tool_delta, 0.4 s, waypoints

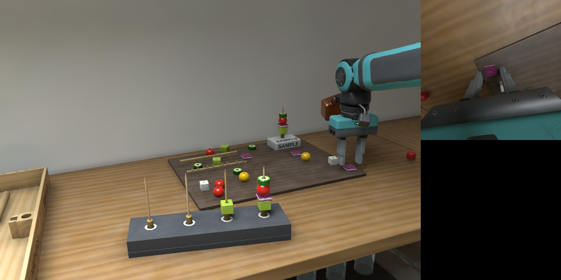R 353 380 907, 0 100 0, -99 0 -15, 39. Base. Camera 419, -2 32 95, 100 5 0

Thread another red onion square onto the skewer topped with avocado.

R500500514
